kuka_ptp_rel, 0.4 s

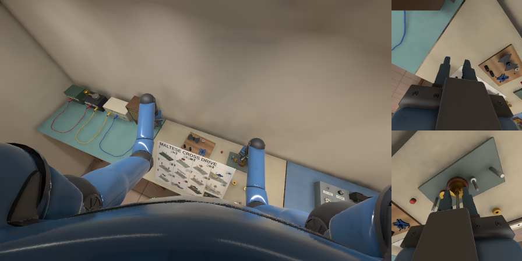R joints 9 0 88 0 -88 29, 430 -270 62, 0 0 -100, -62 -79 0, 25. L joints 9 24 75 0 -102 4, 567 294 171, -4 0 -100, 22 -98 -1, 29. Torso joints 831. Base. Camera 98 6 941, 51 5 -86, 9 -100 0

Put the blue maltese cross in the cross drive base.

R: PTP_REL {A1 -3.26, A2 0.64, A3 9.97, A4 -0.60, A5 -11.87, A6 -1.47}
L: PTP_REL {A1 0.01, A2 0.19, A3 -0.41, A4 0.00, A5 0.17, A6 -0.01}
